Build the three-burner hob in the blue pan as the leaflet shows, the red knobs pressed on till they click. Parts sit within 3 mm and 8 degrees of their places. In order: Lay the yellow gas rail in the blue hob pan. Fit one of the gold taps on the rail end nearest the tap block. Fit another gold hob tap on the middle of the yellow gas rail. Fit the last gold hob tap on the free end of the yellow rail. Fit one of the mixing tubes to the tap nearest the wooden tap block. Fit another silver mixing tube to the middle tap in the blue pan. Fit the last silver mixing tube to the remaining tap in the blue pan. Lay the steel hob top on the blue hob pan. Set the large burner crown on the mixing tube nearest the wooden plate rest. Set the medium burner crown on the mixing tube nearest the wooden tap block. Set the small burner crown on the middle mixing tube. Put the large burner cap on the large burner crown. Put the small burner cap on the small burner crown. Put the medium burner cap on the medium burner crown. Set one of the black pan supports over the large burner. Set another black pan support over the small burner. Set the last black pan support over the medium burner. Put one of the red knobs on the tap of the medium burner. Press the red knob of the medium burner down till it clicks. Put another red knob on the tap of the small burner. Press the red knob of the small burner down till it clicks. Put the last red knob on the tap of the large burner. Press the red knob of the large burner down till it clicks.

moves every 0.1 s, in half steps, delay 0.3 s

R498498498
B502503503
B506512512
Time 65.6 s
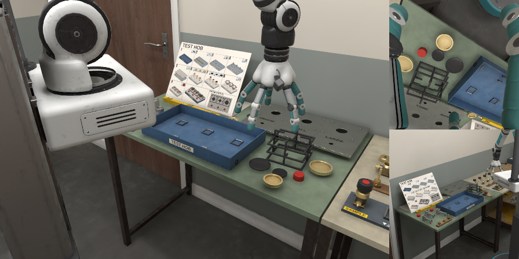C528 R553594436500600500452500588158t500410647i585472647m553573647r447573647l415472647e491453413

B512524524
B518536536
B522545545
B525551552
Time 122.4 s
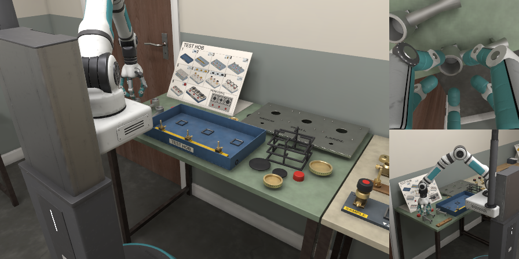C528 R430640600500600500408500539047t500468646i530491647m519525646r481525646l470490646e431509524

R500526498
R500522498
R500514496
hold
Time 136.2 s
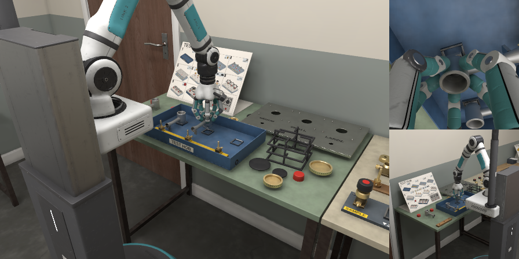C528 R515642531500600500407500537032t500478646i522493647m514520646r486520647l478493646e470496491

R500514498
R500508498
hold
hold
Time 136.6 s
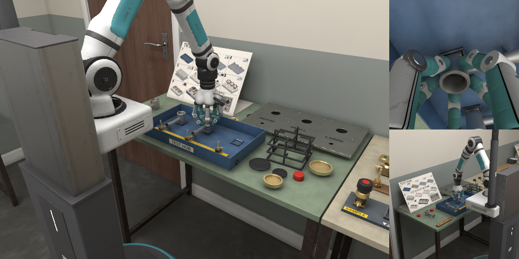C528 R514646531500600500407500537032t500478646i522493647m514520646r486520647l478493646e472498493

Rt500511495i484506492m492486492r509484491l515506492
Rt500504499i494502498m497495498r503494498l505502498
Rt500499500i501500500m500501500r499500500l499500500
hold
Rt500500499m500500499r500500499
Rt500499500i500500499m501500500r500500499l500500499
Rt500497500i502499500m502502500r498502500l498499500
Rt500492500i507498500m504506500r496505500l493498500
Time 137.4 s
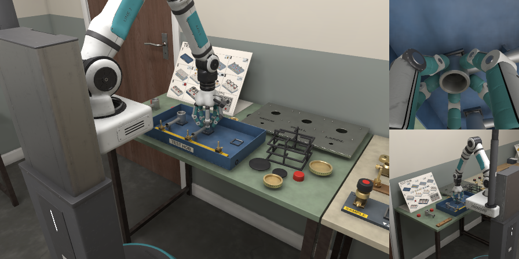C528 R515647531500600500407500537035t500476647i524493647m515522647r485521647l476492647e473499494

Rt500494500i507498500m504505500r496505500
Ri504498500m502503500r498503500l496499500
Ri501499500m501500500
Rm499499500
Rr500499500
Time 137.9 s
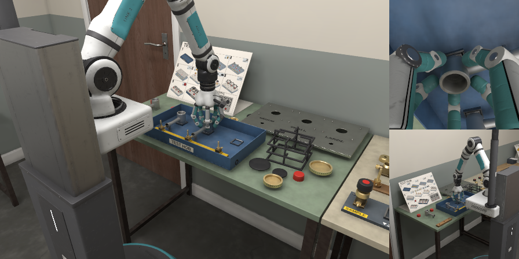C528 R515648531500600500407500537047t500469647i529491647m519526646r482525647l471491647e473499494

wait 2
R500474498
R498450500
R492442506500504500500
R481450517500510500500
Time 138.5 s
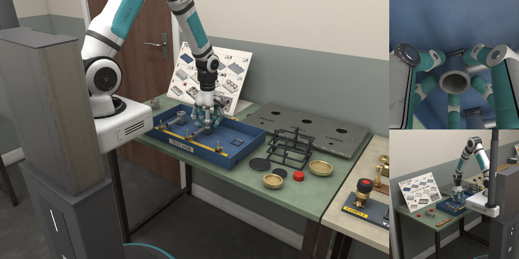C528 R514647531500600500407500537047t500469647i530490647m518526646r481525647l469490647e473499494

R465468539500520500500
R448484556500528502500
R438494568500534502500
R434498572500536500500
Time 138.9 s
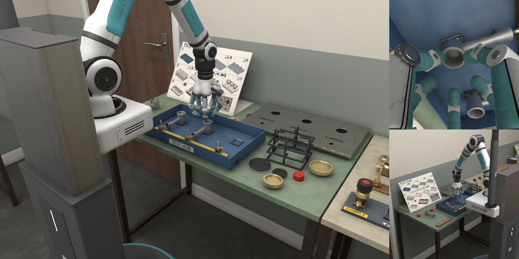C528 R512636534501600500409501542047t500469647i530490647m518526646r481525647l469490647e466494490

R434500574500538500500
R434500572500538500500
R434502572502538500500
R434500572502538500500
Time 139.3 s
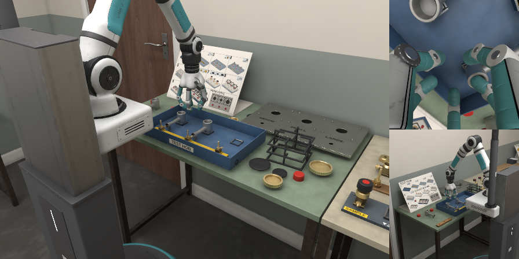C528 R498635549501600499423501564047t500469647i530490647m518526646r481525647l469490647e460494495

R434500572502538502500
R436500572502538502500
R436500572502538500500
R434500572500536500500
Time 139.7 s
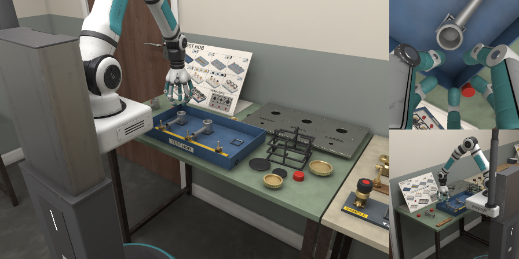C528 R483635565501600499444501583047t500469647i530490647m518526646r481525647l469490647e455496503

R434500572500536502500
R434500572502538502500
R436498572502538500500
R440500566502534500500
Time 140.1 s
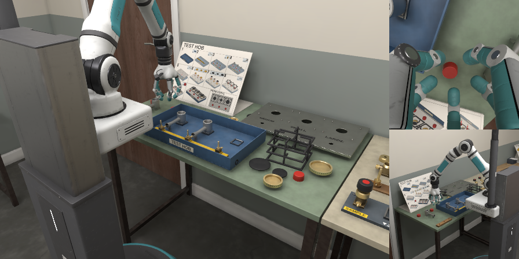C528 R471636580501600499466501594047t500469647i530490647m518526646r481525647l469490647e449500511

R461514543502524500500
R481524519502512500500
R494518506
hold
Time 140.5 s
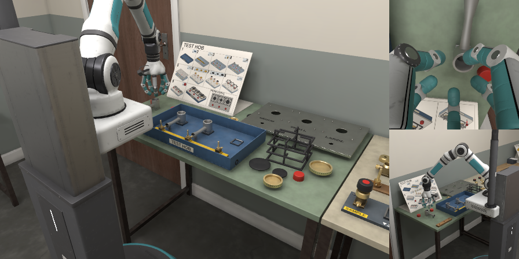C528 R455637597501600499495501600047t500469647i530490647m518526646r481525647l469490647e443506520

hold
hold
R500512496500504502500
R500526496500506502500
R502530498500506502500
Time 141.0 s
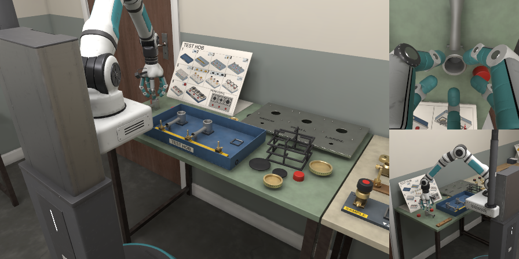C528 R454640599501600500498500600047t500469647i530490647m518526646r481525647l469490647e442509523

R502526498
R500526496
R500522496
R500512498
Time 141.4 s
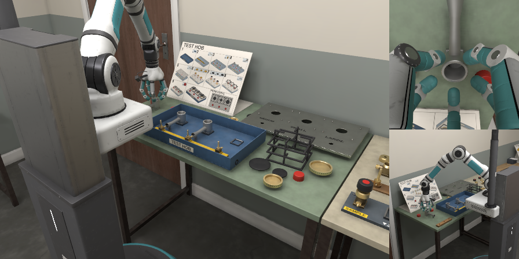C528 R454645599499600499502501600047t500469647i530490647m518526646r481525647l469490647e443512525

hold
hold
Rt500502500i498501500m500499500r501499500l502500500
Rt500506500i495502500m498496500r503496500l505501500
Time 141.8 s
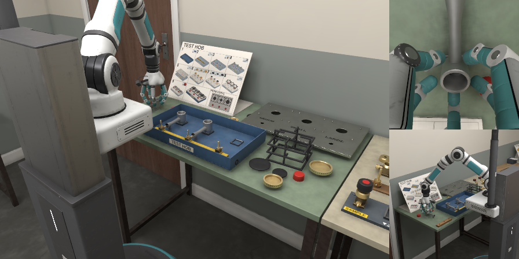C528 R454650599499600499502501600047t500469647i530490647m518526646r481525647l469490647e443514527

Ri495502500r503496500
Rt500506500i495502500m497496500r503496500l505502500
Rt500506500i494502500m497496500r503496500l505502500
Rt500506500i494502500r504496500l505502500
Rt500500499i499500500m500501500r501500500l505502500
Rt500505497i494502497m497496498r504496497l504501498
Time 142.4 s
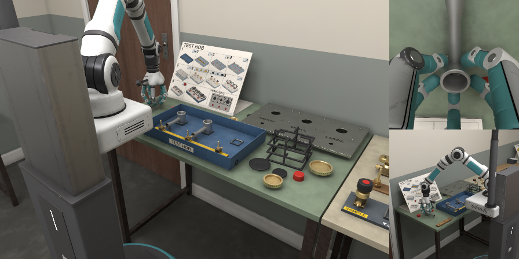C528 R454650599499600499502501600037t500475647i525492647m516522646r484522647l474491647e443514527

R500500498t500511495i486504493m492489494r509489493l511503494
Rt500516493i479507489m488483490r513482490l518505490
Rt500517492i477507487m486481488r514481488l520506488
Rt500516492
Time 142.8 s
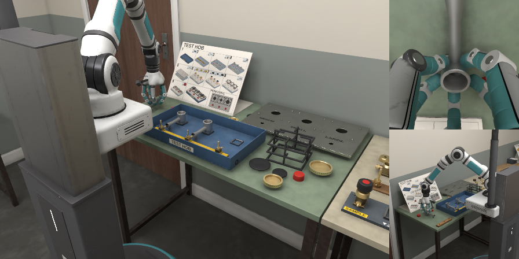C528 R454650599499600499502501600035t500477647i524492648m516522647r485521647l477493647e443514527

Rl519506489
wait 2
R500472498
R500446498
R502430494
R508430488
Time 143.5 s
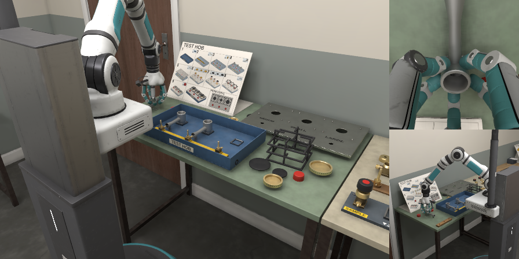C528 R454650599499600499502501600032t500478647i523493647m515520646r485520647l479493646e443514527

R519440481
R531456467
R548472448
R562484432500502500500
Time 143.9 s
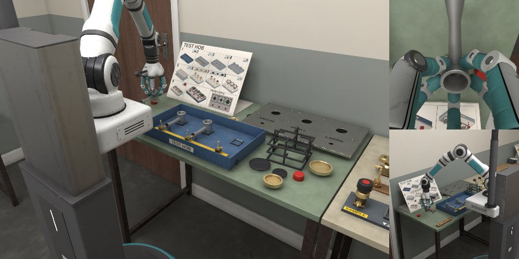C528 R454637598499600500502500600032t500478647i523493647m515520646r485520647l479493646e443507521

R569492424
R571496424
R571496424
R571496424500502498500
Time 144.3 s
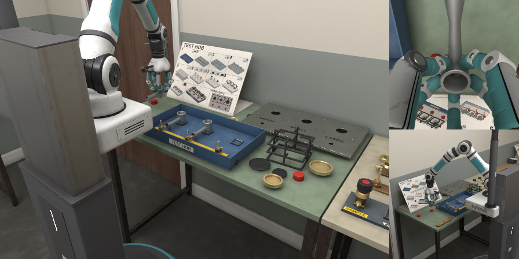C528 R464631588499600500502500600032t500478647i523493647m515520646r485520647l479493646e446501513

R571496422
R571496422
R571494422
R571494424498502500500
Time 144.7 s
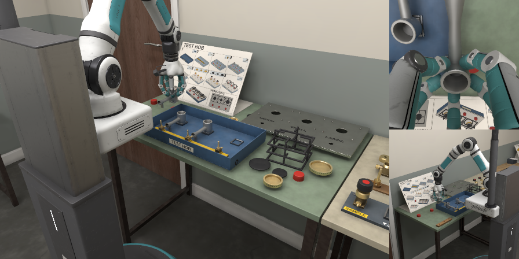C528 R480630572499600500503500600032t500478647i523493647m515520646r485520647l479493646e452496504

R571496424
R571496424i477506487r515482488l518506490
R571496422
R571496422500502498500
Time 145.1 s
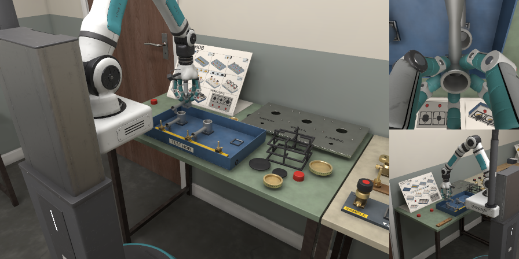C528 R495630555499600500504500600032t500478647i523493647m515520646r485520647l479493646e457493496

R571496424
R571494424
R571494424
R571496424498502500500
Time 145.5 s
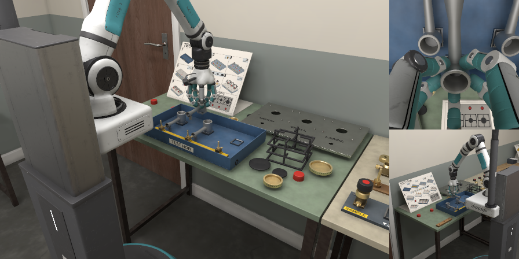C528 R509629541499600500505500600032t500478647i523493647m515520646r485520647l479493646e462492489

R571496424
R568498426
R560504434
R548514446500502498500
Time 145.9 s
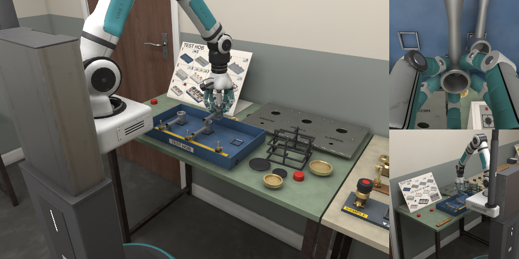C528 R525629525499600500505500600032t500478647i523493647m515520646r485520647l479493646e468493483

R529528469
R508538488
R500526498
hold
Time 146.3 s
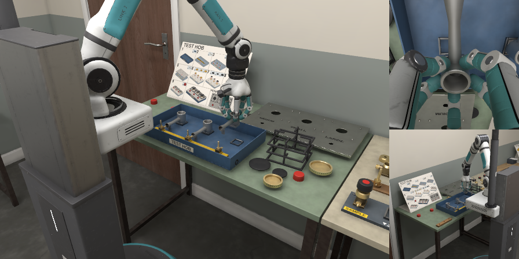C528 R540630509499600500507500600032t500478647i523493647m515520646r485520647l479493646e475495479

hold
hold
hold
hold
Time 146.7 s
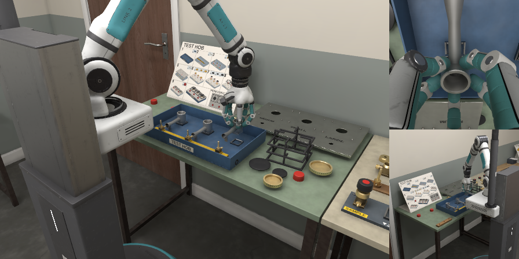C528 R542636507500600500507500600032t500478647i523493647m515520646r485520647l479493646e479497479

R498500500
hold
hold
hold
R498516498
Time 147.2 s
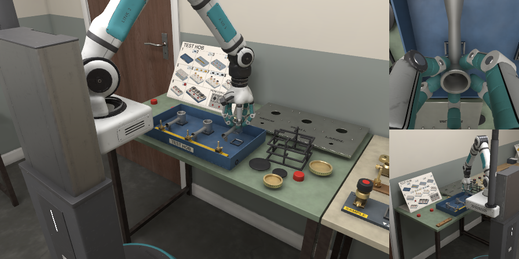C528 R542636507500600500507500600032t500478647i523493647m515520646r485520647l479493646e479497480

R500532498500502500500
R500534500
R500526500500502500500
R498520498
R498516498
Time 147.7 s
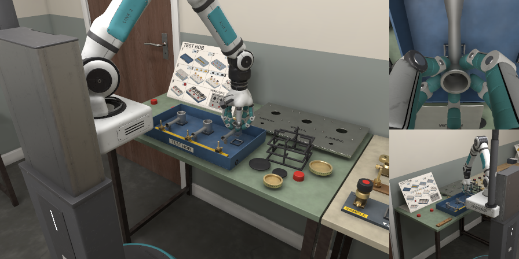C528 R541640507500600500507500600032t500478647i523493647m515520646r485520647l479493646e481499481

R500516498
R500514498
R500508498
hold
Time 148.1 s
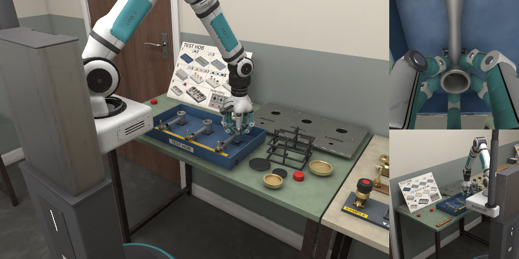C528 R542645508500600500508500600032t500478647i523493647m515520646r485520647l479493646e484502482

hold
Rt501512494i482505491m489486491r512486491l514504493
Rt500504498i494502497m496495497r504495497l505501498
Rt500499500i501500500m500501500r499500500l499500500
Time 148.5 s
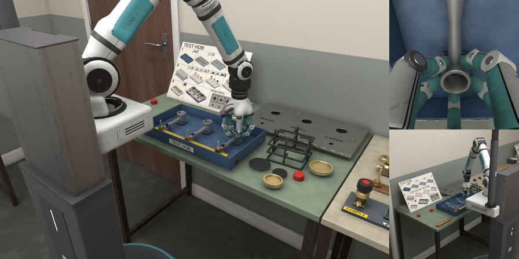C528 R542647508500600500508500600032t500478647i523493647m515520646r485520647l479494646e486503483

R498500500
Rm501500500r500501500
Rt500499500i500500499m501500500l500500499
Rt500497500i502499500m502502500r499502500l497499500
Rt500492499i506498499m504506499r496505499l493498499
Rt500492499i507497499r496505499l492497500
Rt500495500i504498500m502504500r498503500l495498501
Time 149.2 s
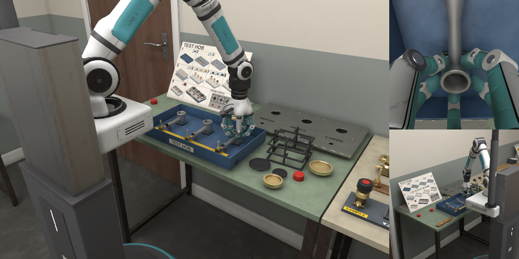C528 R542647508500600500508500600037t500476647i525493647m517522647r484522647l477493646e486503483

Rm500501500l498499501
Rm499499500
Rm499498500
hold
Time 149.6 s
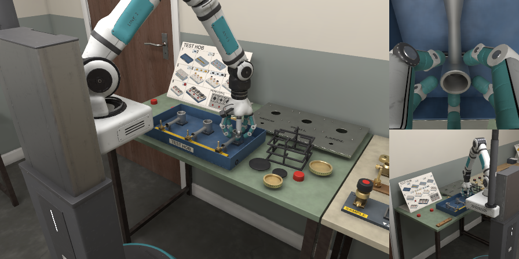C528 R542647508500600500508500600050t500468646i531490646m520527646r481526646l470490646e486503483

hold
R498484498
R498472498
R500468498
R500474498
R500484500
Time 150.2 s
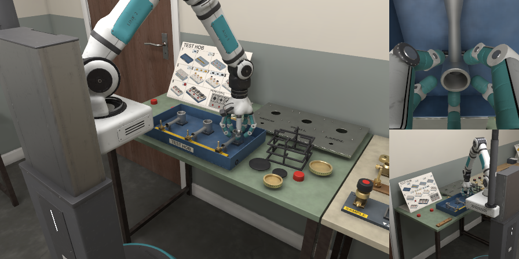C528 R542645508500600500508500600049t500468647i531490647m519526646r481526647l469490647e485503482

R498494500
hold
hold
Rt500497501i504499501m501503502r499502501l496498502
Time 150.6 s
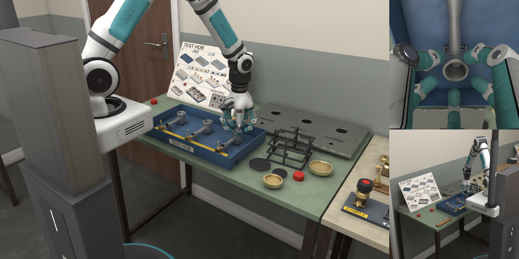C528 R542641508500600500508500600049t500468647i531490647m519526646r481526647l469490647e482500481

Rt500484504i516495504m509514505r491513504l483494504
Rt500467504i555482499m521530504r478530504l445482499
Rt500452500i564479490m529539500r472538500l436479490
Rt500462497i554482484m525533496r476533496l446483484
Rt500476495m515520495
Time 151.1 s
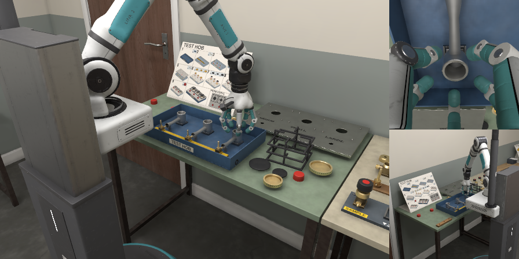C528 R542641508500600500508500600068t500457650i541487650m524534650r476534650l459486650e482500481

Rt500490497i513496492l487496492
Ri509497492l489496491
hold
R500488498500504500500r499501499
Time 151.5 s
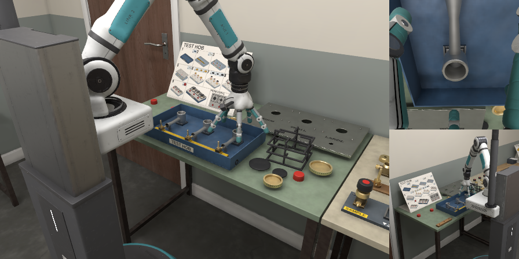C528 R542641508500600500508500600158t500412648i604466637m552571648r449571648l397467637e482500481

R504472498500510500500i502499498
R514468502500524500500t500504500i505498495m498497500r502498500
R524480505500546500500t500505500m497496500r503496500
R532492507500560500500t500504500
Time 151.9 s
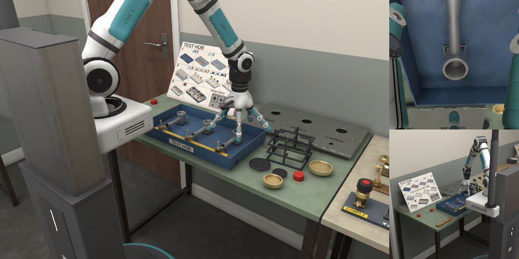C528 R542640508500600500510500599158t500410647i607465634m553573647r448572647l388463630e482500481

R536494507500562500500t500501500m500501500r500499500
R536494507500562500500t500506502i503499497m497496502r503496502l501501501
R534494507500564500500t500501500i505499496m499499500r500499500l500500499
R534494507500564498500t500503501i504499496m498497501r502497501l500501500
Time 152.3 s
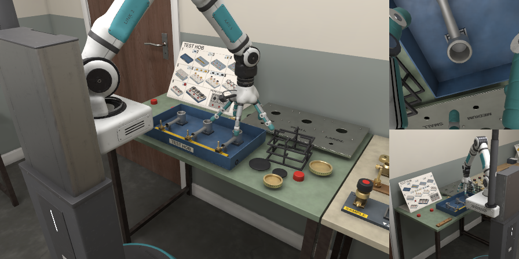C528 R548636509500600500545500590154t500415647i608465633m550569647r450568647l388463630e482500481

R534496507500562498500t500509502i501500499m495493502r505493502l505501504
R534494507500562500500t500499499i503499497m501501499r499501499l499499499
R534494507500564500500t500502500i503499497m499499500r501499500l500499500
R534494507500564498500t500494498i503499498m503504498r497505498l497499497
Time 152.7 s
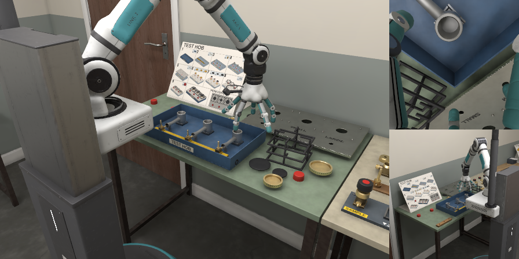C528 R555635511500600500581500559148t500418648i609464633m548567648r452566648l388464630e486503482

R534494507500562498500
R534494507500562500500i504499496
R534494507500564500500m501501499r499501499
R534496507500564500500
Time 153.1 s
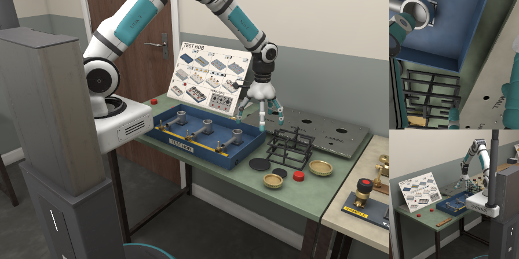C528 R563634513500600499599500515148t500418648i609464633m548566648r452566648l388463630e490506483

R534494507500562498500
R534494507500562498500
R534494507500564500500
R534494507500564500500
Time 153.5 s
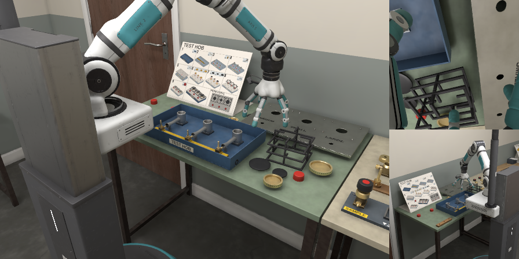C528 R571633515499600499594500467152t500416647i612464629m549568647r451568647l387463629e494511484

R534494507500562498500
R534494507500562498500
R534494507500564500500
R534494507500564498500
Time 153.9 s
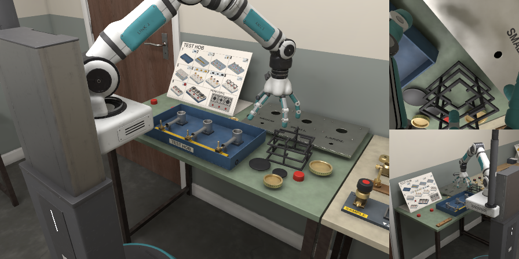C528 R579632517499600499568500427152t500416647i613464629m549568647r451568646l387463629e498516485

R534494509500562498500
R534494509500562500500
R534494507500564500500
R534494507500564498500
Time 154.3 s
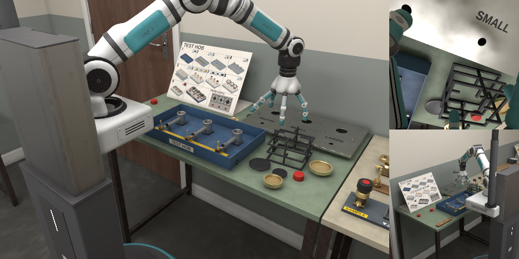C528 R586632518500600499532499405152t500416647i613464629m549568647r451568646l387463629e502521486

R534494507500562498500
R534496507500562498500
R534496507500562498500
R526506505500552500500
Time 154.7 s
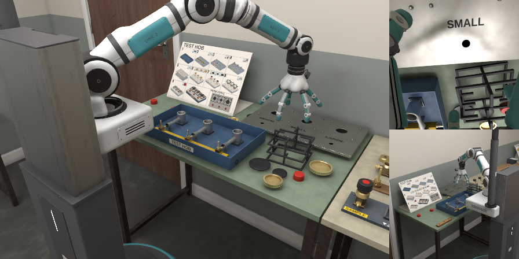C528 R595631521499600499479499402152t500416647i613464629m549568647r451568646l387463629e506528487

R518524503500536500500
R510540502500520498500
R502548500500508498500
R498540500
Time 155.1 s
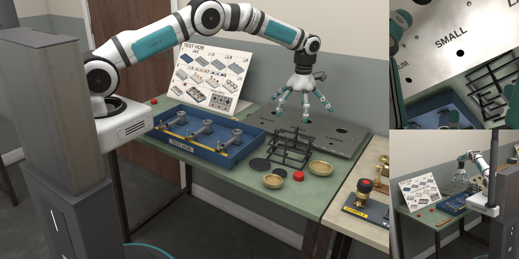C528 R601632522499600499441499419152t500416647i613464629m549568647r451568646l387463629e510537488

R498518500
R498502500
hold
hold
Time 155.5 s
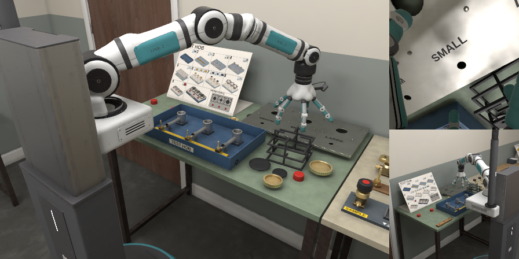C528 R602641522499600499436499423152t500416647i613464629m549568647r451568646l387463629e512544489

hold
hold
R496496500
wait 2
R498498498
hold
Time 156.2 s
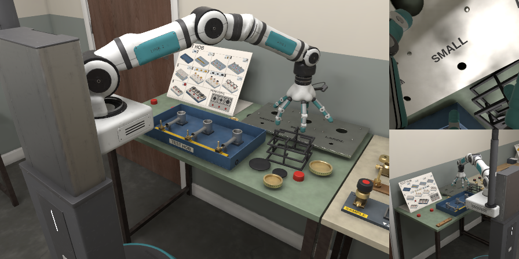C528 R602641522500600499436499423152t500416647i613464629m549568647r451568646l387463629e512544489

R498500498
R500512498
R502526498
R502528498
R500520498500502500500
R498516498
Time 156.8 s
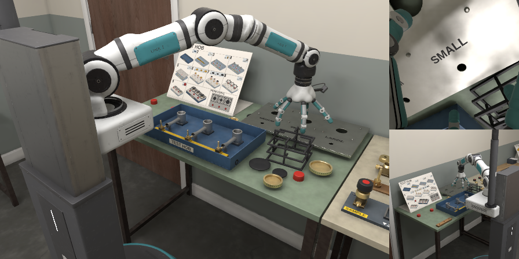C528 R602643522500600499436499423152t500416647i613464629m549568647r451568646l387463629e512545489

R498516500
R498516500
R498514500
R498508498
